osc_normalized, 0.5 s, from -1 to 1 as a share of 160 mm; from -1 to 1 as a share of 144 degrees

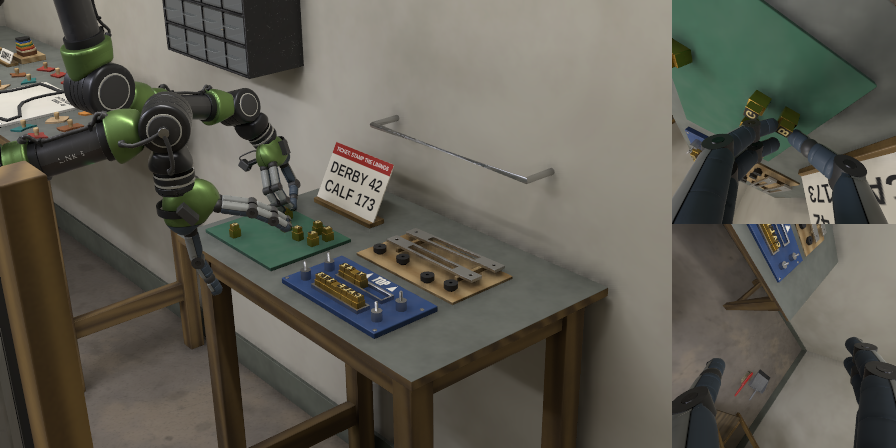R 361 -230 229, 67 -2 -74, 74 -2 67, 126, tips 0 -75 146, 12 74 147, -12 74 147. L 466 407 34, 22 -45 -86, 59 77 -25, 9, tips 0 13 145, 12 -15 147, -12 -11 146. Base. Camera 348 -1615 888, 10 91 -41, 99 -13 -4

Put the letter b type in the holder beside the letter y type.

[0.000, 0.000, 0.000, 0.000, 0.000, 0.000, -1.00, 0.000, 0.000, 0.000, 0.000, 0.000, 0.000, 0.000, 0.000, 0.000, -0.002, 0.000, 0.077, 0.000, 0.000, 0.000, 1.00, 0.000, -0.017, -0.007, 0.000, 0.018, -0.006, 0.000, 0.012, -0.001, 0.000, 0.000, 0.000]
